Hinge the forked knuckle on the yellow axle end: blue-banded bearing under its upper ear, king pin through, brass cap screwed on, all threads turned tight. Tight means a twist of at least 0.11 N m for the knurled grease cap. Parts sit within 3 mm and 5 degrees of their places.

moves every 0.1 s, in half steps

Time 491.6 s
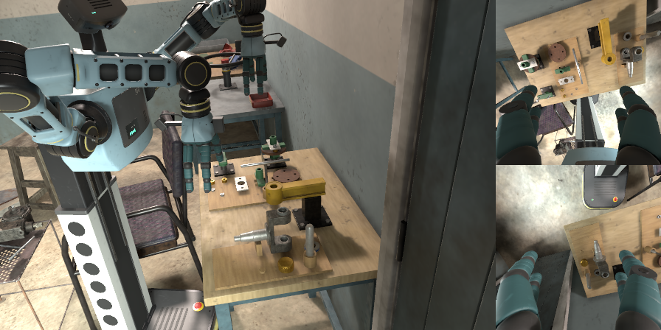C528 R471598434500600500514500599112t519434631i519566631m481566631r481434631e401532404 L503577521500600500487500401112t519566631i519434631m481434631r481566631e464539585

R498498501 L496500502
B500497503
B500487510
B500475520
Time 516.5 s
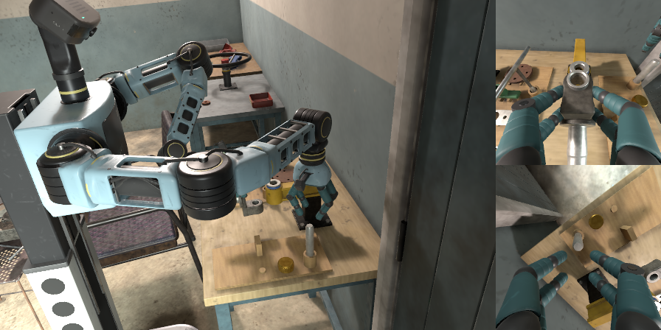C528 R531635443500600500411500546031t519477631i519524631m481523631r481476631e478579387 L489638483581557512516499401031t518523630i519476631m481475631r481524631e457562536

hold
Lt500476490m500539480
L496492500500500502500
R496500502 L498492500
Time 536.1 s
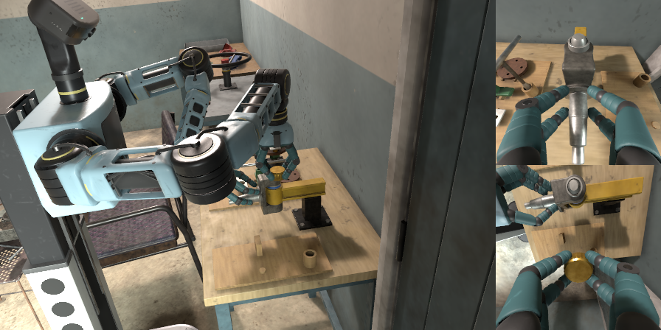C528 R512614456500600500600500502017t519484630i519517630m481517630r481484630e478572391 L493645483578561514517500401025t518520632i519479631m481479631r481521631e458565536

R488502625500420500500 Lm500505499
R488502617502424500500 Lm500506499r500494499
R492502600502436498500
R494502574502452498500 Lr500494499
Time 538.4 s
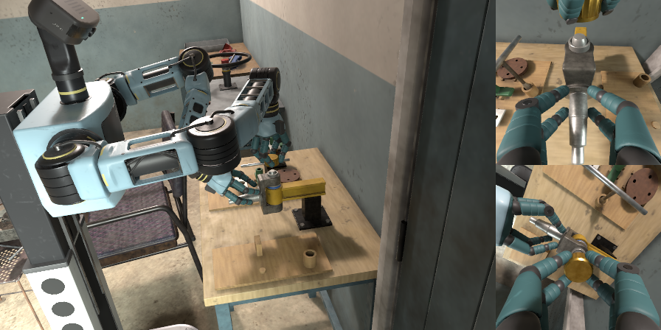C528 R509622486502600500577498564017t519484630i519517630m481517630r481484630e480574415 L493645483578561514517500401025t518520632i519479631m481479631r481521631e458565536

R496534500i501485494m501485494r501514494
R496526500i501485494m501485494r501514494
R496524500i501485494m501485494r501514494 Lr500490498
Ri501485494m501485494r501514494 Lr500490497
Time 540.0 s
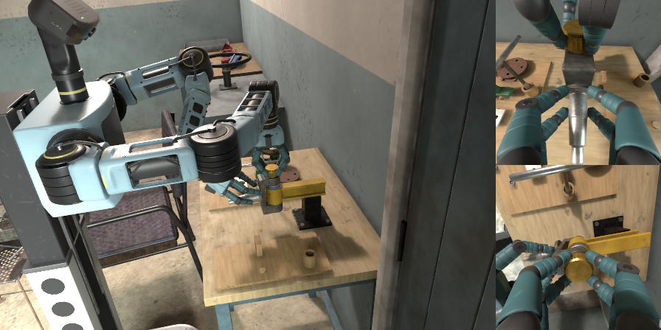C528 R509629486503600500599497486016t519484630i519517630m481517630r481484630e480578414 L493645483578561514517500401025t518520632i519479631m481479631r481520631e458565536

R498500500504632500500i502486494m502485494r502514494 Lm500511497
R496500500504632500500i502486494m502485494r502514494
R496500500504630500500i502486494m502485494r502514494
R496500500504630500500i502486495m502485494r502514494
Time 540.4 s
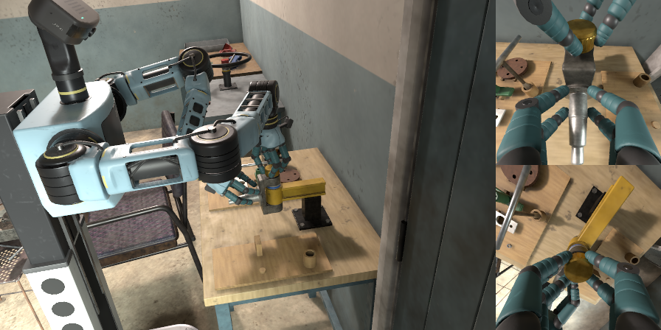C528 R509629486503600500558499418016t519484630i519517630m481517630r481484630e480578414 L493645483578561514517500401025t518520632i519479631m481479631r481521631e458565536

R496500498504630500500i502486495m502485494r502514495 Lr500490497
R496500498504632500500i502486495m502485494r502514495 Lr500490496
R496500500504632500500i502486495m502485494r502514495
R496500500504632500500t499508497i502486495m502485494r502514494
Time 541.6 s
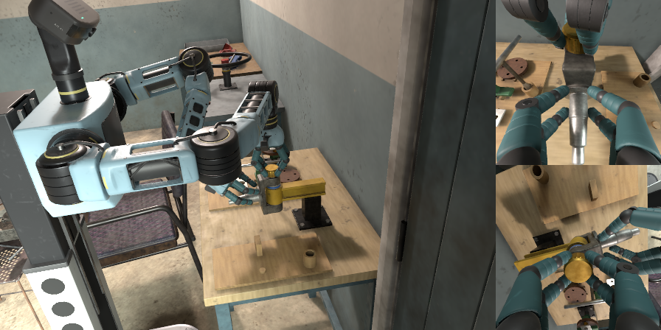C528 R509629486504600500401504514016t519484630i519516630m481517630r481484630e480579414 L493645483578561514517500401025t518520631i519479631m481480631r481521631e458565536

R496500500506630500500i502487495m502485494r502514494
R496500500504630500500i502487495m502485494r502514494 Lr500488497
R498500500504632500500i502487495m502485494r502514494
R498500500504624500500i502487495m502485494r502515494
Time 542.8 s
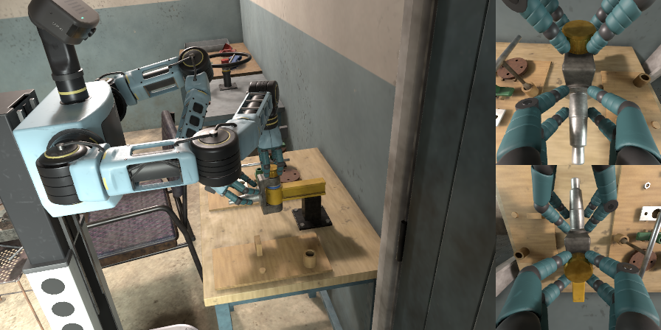C528 R509629486503600500485500599018t519483630i519517630m481517630r481483630e480580414 L493645483578561514517500401025t518520631i519479631m481480631r481521631e458565536

R496500500498444500500t500497500i500503500m500503500r500497500
R498500500496404500500t500495500i500505500m500505500r500495500
R498500500496376500500t500493500i500507500m500507500r500494500
R498500500496366500500t500495501m500507501r500494501
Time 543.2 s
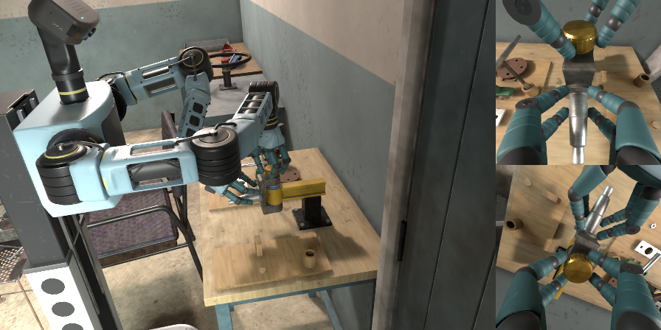C528 R509629486503600500433502574030t519477630i519523631m481523630r481477630e480579414 L493645483578561514517500401025t518520631i519479631m481480631r481521631e458565536

R498498498496364500500t500497501m500504501r500497501 Lr500486496
R498498498496364498500m500501501
R498498498496364498500
R498498500496364500500
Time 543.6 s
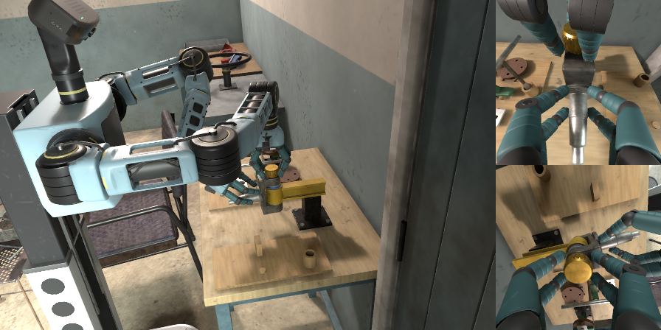C528 R509629486503600501400503500034t519475631i519525631m481526631r481475631e480579414 L493645483578561514517500401025t518520631i519479631m481479631r481520631e458565536

R498498500494364500500 Lr500487495
R498500500494364500500
R496500500496364498500
R496500500496364500500
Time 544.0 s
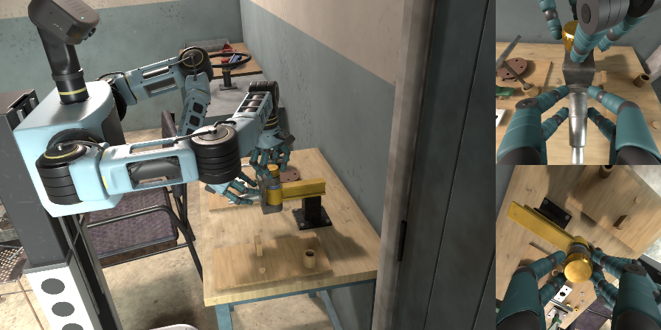C528 R509629486503600500434502425034t519475631i519525631m481525631r481475631e480578414 L493645483578561514517500401025t518520631i519479631m481479631r481520631e458565536

R498498500496364500500
R498498500496364500500 Lm500513496
R498498500496364500500
R498500498496366500500
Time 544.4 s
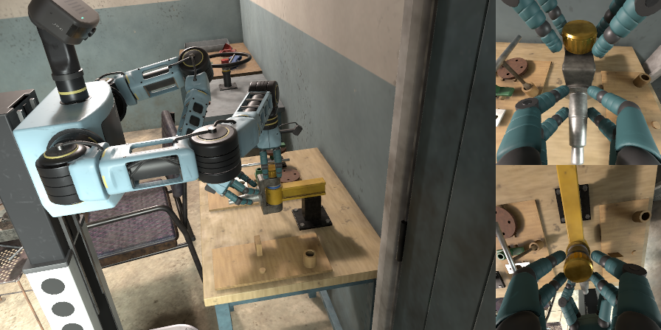C528 R509629486503600500501500400034t519475631i519525631m481525631r481475631e480578414 L493645483578561514517500401025t518520631i519479631m481479631r481520631e458565536

R498500498496366500500
R498498500496364500500
R498498500496364500500
R498498500496364500500 Lr500486496
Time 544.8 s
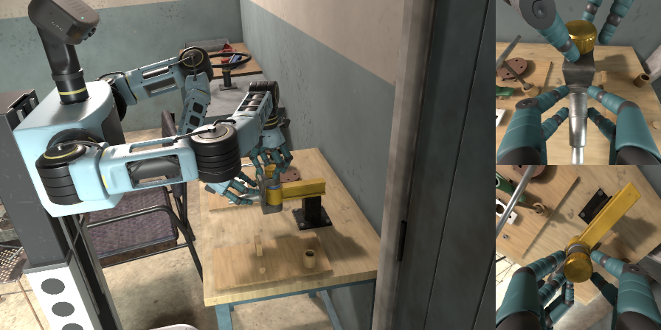C528 R509629486503600500581497442034t519475631i519525631m481525631r481475631e480578414 L493645483578561514517500401025t518520631i519479631m481479631r481520631e458565536

R498498500496364500500
R498498500496364500500
R498498500496364500500
R498500500496364500500
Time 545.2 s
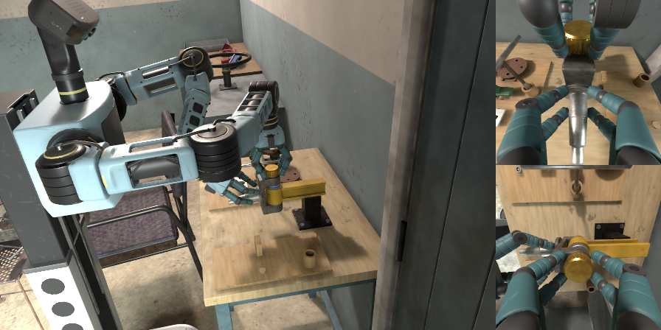C528 R509629486503600500597497522034t519475631i519525631m481525631r481475631e480577414 L493645483578561514517500401025t518520631i519479631m481479631r481520631e458565536

R498500500496364500500
R498500498496372500500 Lm500514496
R498498498496410500500
hold
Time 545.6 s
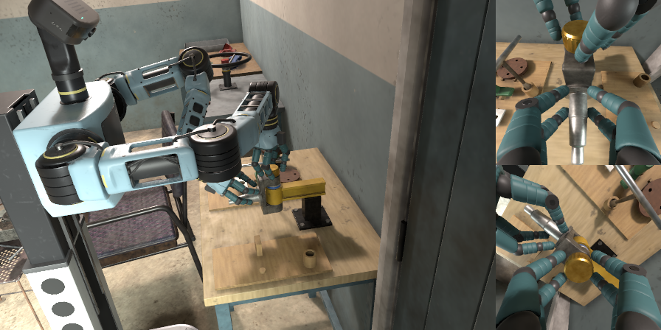C528 R509629485503600500561498579034t519475631i519525631m481525631r481475631e480577414 L493645483578561514517500401025t518520631i519479631m481479631r481520631e458565536

hold
R496500500500498500500
hold
Lm500514495
R498498500t500505500i500495500m500494500r500506500
R498498500500502500500t500511500i500489500m500488500r500511500
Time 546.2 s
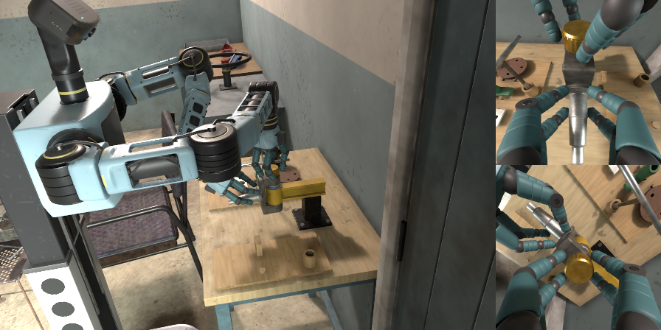C528 R509629485503600500559498581032t519476631i519525631m481524631r481476631e480577414 L493645483578561514517500401025t518520631i519479631m481479631r481520631e458565536

R498498500500506500500t500506500i500495500m500494500r500505500
R498498500502516500500t500503499i500495499m500494498r500506498
R498500500502530500500t500504498i500491497m500489496r500510496 Lr500486495
R498500500502564500500t500508497i500487495m500485494r500514495
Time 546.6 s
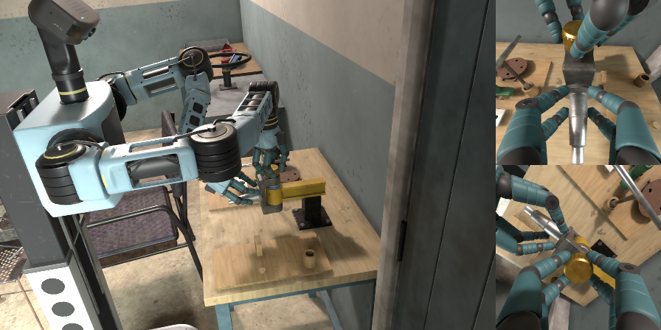C528 R509629486503600500566498575020t519482630i519518630m481518631r481483631e480577414 L493645483578561514517500401025t518520631i519479631m481480631r481520631e458565536

R498498500502600500500t500505498i500491497m500490496r500509497
R496498500504624498500t500505498m500490496r500510496
R496498498504632498500t500506497i500490496m500488495r500512495
R498498498504634498500t500507497i500488495m500486494r500514494
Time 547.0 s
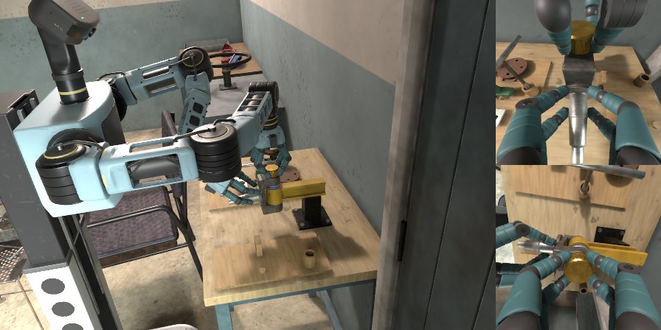C528 R509630486503600500596497527018t519483630i519517630m481517630r481483630e480577414 L493645483578561514517500401025t518520631i519479631m481479631r481520631e458565536

R498498498504634500500i500487495m500485494
R498498500504634500500
R496498500506634500500 Lm500515495
R496498500506634498500
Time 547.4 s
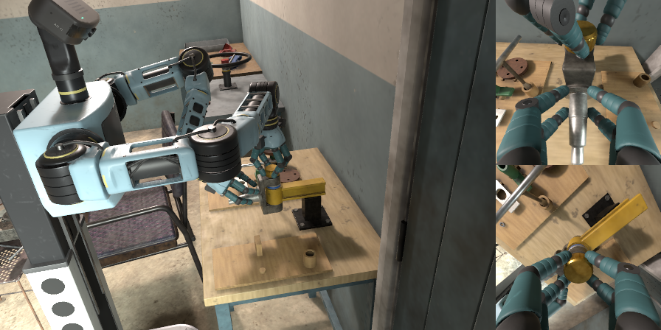C528 R509630486503600500579497439017t519484629i519517630m481516630r481484630e480578414 L493645483578561514517500401025t518520631i519479631m481479631r481520631e458565536

R498498498504634498500
R498498498504636500500
R498498500504636500500
R498498500504634500500
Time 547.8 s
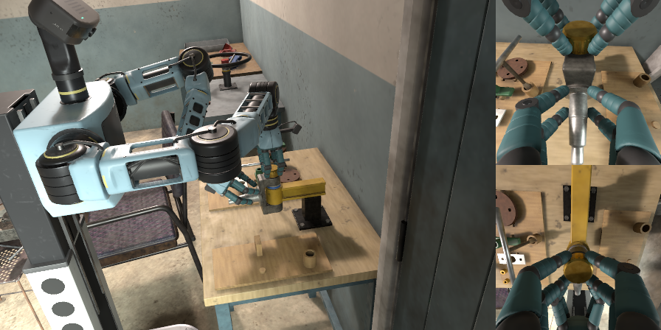C528 R509630486503600500518499402017t519484629i519517630m481516630r481483630e480578414 L493645483578561514517500401025t518520631i519479631m481479631r481520631e458565536

R496498498504634500500
R496498498504634500500
R498498498504634500500
R498498500504634500500 Lm500515494
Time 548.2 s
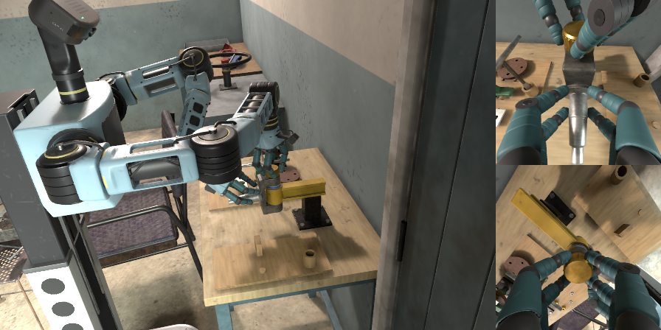C528 R509630486503600500432502427017t519483629i519517630m481516630r481483630e480578414 L493645483578561514517500401025t518520631i519479631m481479631r481520631e458565536

R498498498504634500500
R496498498504634500500
R498498498504634500500
R498496498504636500500
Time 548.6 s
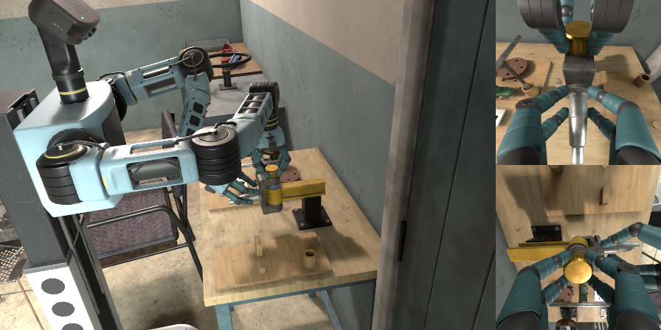C528 R509630486503600500400503501017t519483629i519517630m481516630r481483630e480579414 L493645483578561513517500401025t518520631i519479631m481480631r481520631e458565536

R498496498504636500500 Lm500515495
R496498498504634500500
R496498500504634500500
R496498498504634500500
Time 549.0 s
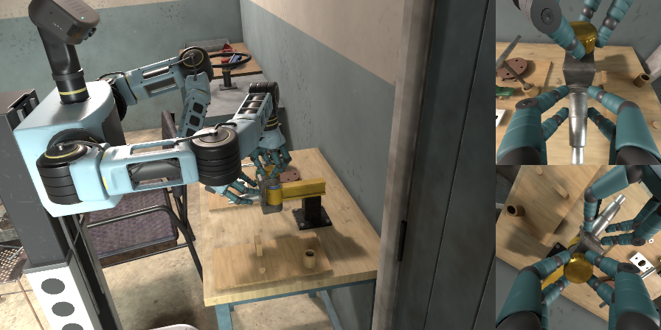C528 R509630486503600500426502568017t519484629i519517630m481516630r481483630e480579414 L493645483578561513517500401025t518520631i519479631m481480631r481520631e458565536

R496498498504626500500
R496496498502588500500
R496496498502546500500
hold
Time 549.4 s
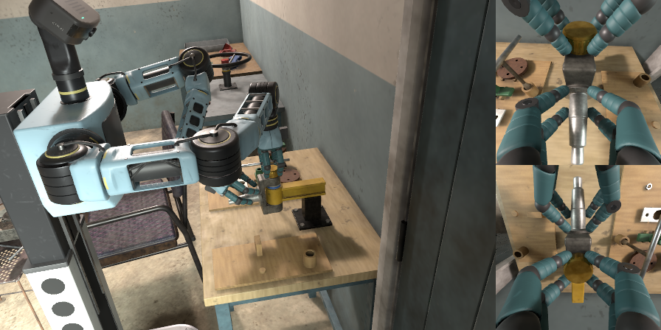C528 R509630486503600500487500599017t519484629i519517630m481516630r481483630e480580414 L493645483578561513517500401025t518520631i519479631m481480631r481520631e458565536

R496498498500502500500
hold
Rt499505498i500490496m500490496r500511496
R496496500500494500500t500502500i500497499m500497499r500504499
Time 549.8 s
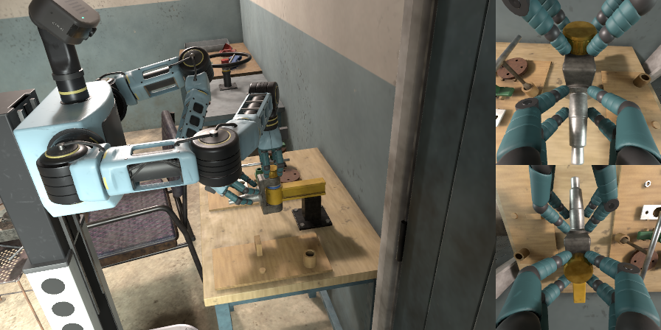C528 R509630486503600500488500599017t519483629i519517630m481517630r481483630e480580414 L493645483578561513517500401025t518520631i519479631m481480631r481520631e458565536

R496496500500482500500t500499500i500501500m500501500r500499500
R498498500498442500500t500497500i500503500m500503500r500497500
R498498500496402500500t500495500i500504500m500504500r500495500
R496498500496376500500
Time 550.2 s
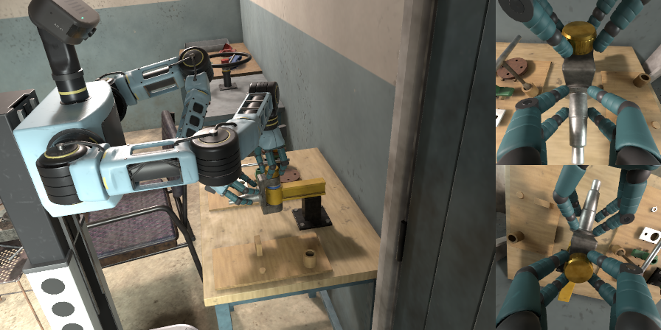C528 R509630486503600500450501587025t519479630i519521630m481520630r481479630e480579414 L493645483578561514517500401025t518520631i519479631m481480631r481520631e458565536

R496498498496368500500r500498500
R498498498496364500500i500502500m500503500r500498500 Lm500516496
R498498498494364498500t500498500i500502500m500503500r500498500
R498498500494364498500t500497501i500503501r500497501
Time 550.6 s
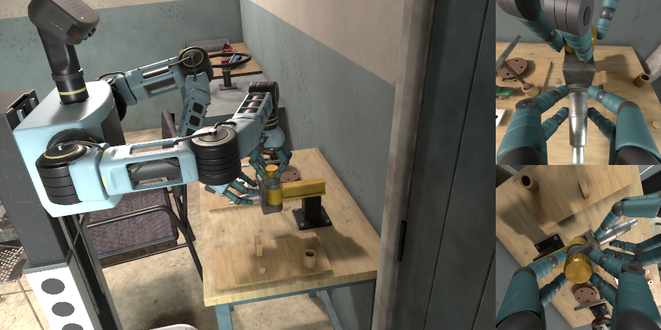C528 R509630485503600500402503521030t519477630i519523630m481523631r481477630e480579414 L492645483578561514517500401025t518520631i519479631m481480632r481520631e458565536

R498498500494364498500m500502501 Lm500516495r500485495
R498500500496364500500
R498500500496364500500r500499500
R498500500496364500500
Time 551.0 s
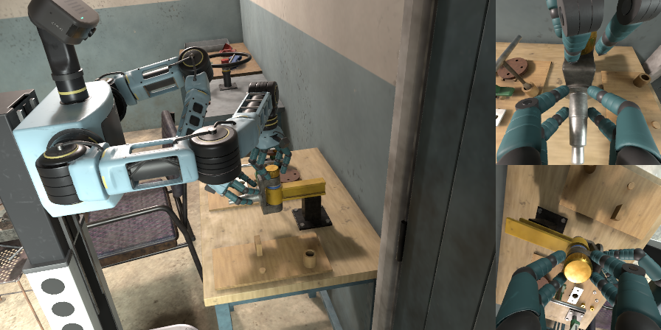C528 R509630486504600500419503441034t519475631i519525631m481525631r481475631e480578414 L492645483578561514517500401025t518520631i519479631m481480632r481521631e458565536

R498498500496364500500
R498498500496364500500 Lm500515494
R498498500496364498500
R498498498496364498500
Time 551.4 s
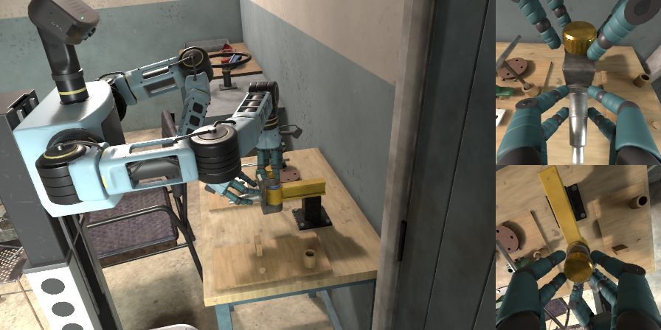C528 R509630486504600501490501401034t519475631i519525631m481525631r481475631e480578414 L493645483578561514517500401025t518520631i519479631m481480631r481521631e458565536

R498498498496364498500
R496498498494364500500
R496498500494364500500
R498498500496364500500
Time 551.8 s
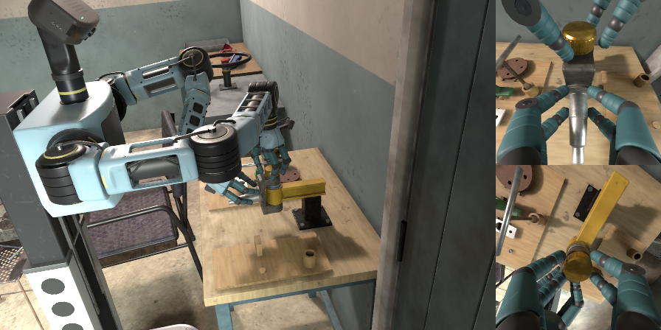C528 R509629486503600500568498426034t519475631i519525631m481525631r481475631e480578414 L493645483578561514517500401025t518520631i519479631m481480631r481521631e458565536

R498498500496364500500
R498498500496364500500
R498498500496364500500 Lm500515494
R498498500496364500500
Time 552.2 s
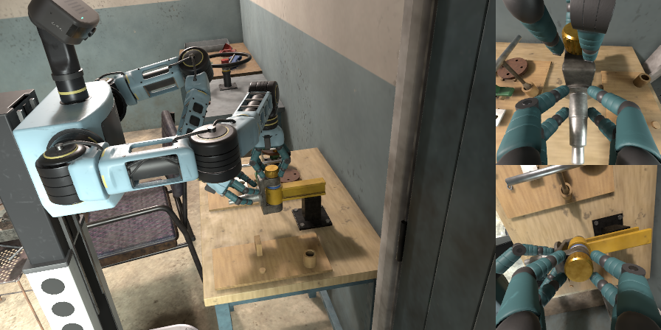C528 R509629486503600501600497501034t519475631i519525631m481525631r481475631e480577414 L493645483578561514517500401025t518520631i519479631m481480631r481521631e458565536

R498500500496364498500
R498500500496364498500
R498498498496372500500
R498498498496410500500
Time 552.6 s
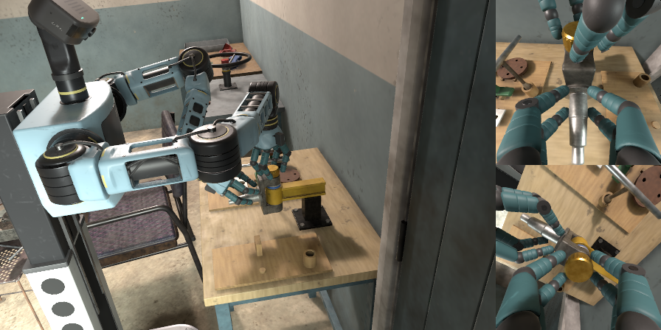C528 R509629486503600501568497573034t519475631i519525631m481525631r481475631e480577413 L493645483578561514517500401025t518520631i519479631m481480631r481520631e458565536

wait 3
R498498500500500500500
Lr500484495
hold
Rt499505500i500494500m500493500r500506500 Lm500515495
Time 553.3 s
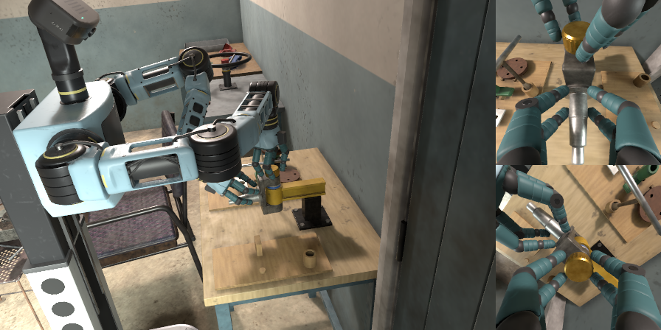C528 R509629486503600501559498581034t519475631i519525631m481525631r481475631e480577414 L493645483578561514517500401025t518520631i519479631m481480631r481520631e458565536

R498500500500502500500t499502500i500498499m500497499r500502499
R496500500500506500500t500505499i500492498m500491497r500508498
R496500500500514500500t500504500i500495500m500494500r500505500 Lr500484494
R498498500500530500500i500497501m500499501r500503501
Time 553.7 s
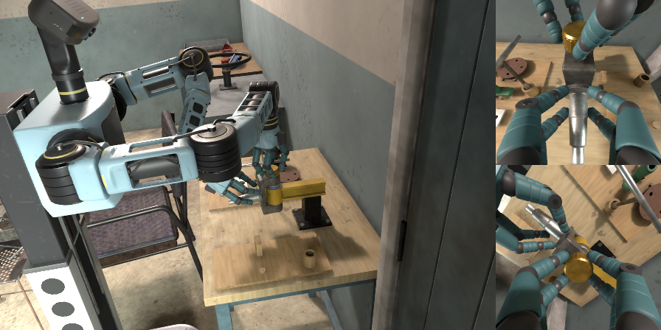C528 R509629486503600500562498578023t519480630i519519630m481519630r481481630e480577414 L493645483578561514517500401025t518520631i519479631m481480631r481520631e458565536

R498498498502566500500t500503501i500503501m500502501r500498501
R498500498504600500500t500502500
R498500500504624500500t500503499i500493498m500492497r500507498
R498500500504632500500t500507497i500485495m500484495r500514495
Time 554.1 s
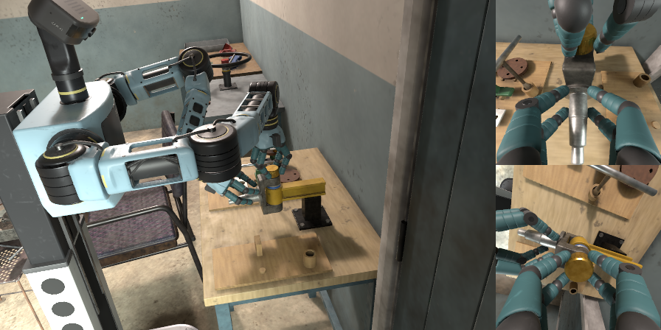C528 R509629486503600501589497546023t519482631i519521631m481521632r481480631e480577414 L493645483578561514517500401025t518520631i519479631m481480631r481520631e458565536

R498498500504634500500t500511496i500480493m500480493r500518493
R496498500504634500500t500511496i500483494m500483494r500516494 Lm500516495
R496498500504634500500
R496498500504634500500
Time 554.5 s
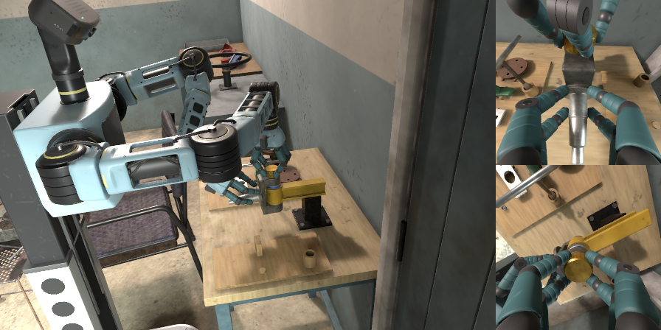C528 R509630486503600500590498456018t519483630i519517630m481517631r481484630e480578414 L493645483578561514517500401025t518520631i519479631m481479631r481520631e458565536

R496498500504634500500
R498498500504634500500
R498498500504634500500
R498498498504636500500
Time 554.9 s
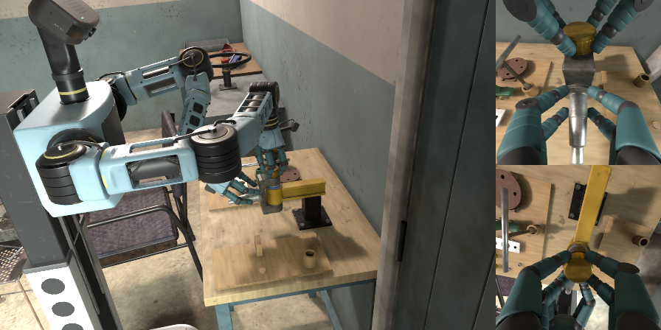C528 R509630486503600501528500404018t519483630i519517631m481517631r481484630e480578414 L493645483578561514517500401025t518520631i519479631m481479631r481520631e458565536

R496498498504636500500
R498498498504634500500
R498498500504634500500
R498498500504634500500
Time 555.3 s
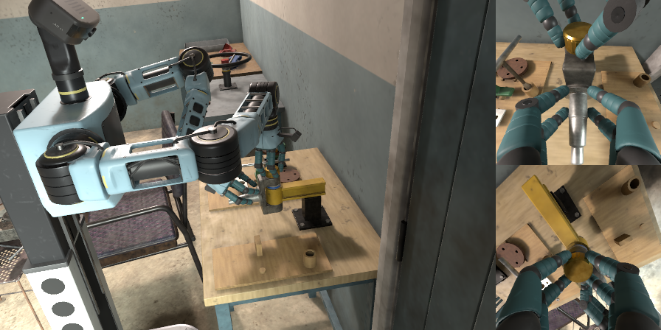C528 R509630486503600501448502415018t519483630i519517631m481517631r481484630e480578414 L493645483578561514517500401025t518520631i519479631m481479631r481520631e458565536

R496498498504634500500 Lr500484495
R496498498504634502500
R498498498504634502500
R498498498504636500500
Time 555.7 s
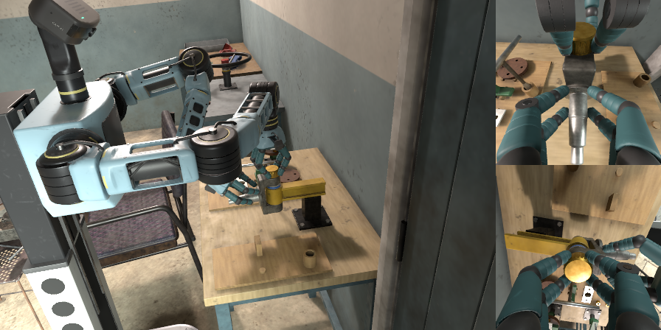C528 R509630486503600501402503481018t519483630i519517631m481516631r481484630e480578414 L493645483578561514517500401025t518520631i519479631m481479631r481520631e458565536

R496498498504636500500
R496498498504634500500
R496498498504634502500
R496498498504634502500 Lm500517494
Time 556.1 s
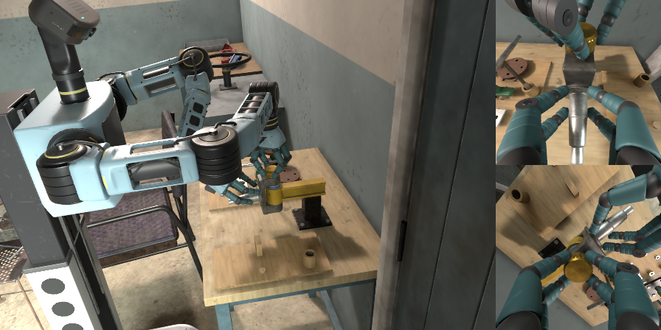C528 R509630486503600501414502551018t519483630i519517631m481517631r481484630e480579414 L493645483578561514517500401025t518520631i519479631m481479631r481520631e458565536

R496498498504634500500 Lr500485495
R496498498504626500500
R496498498502588500500
R496498498502546500500
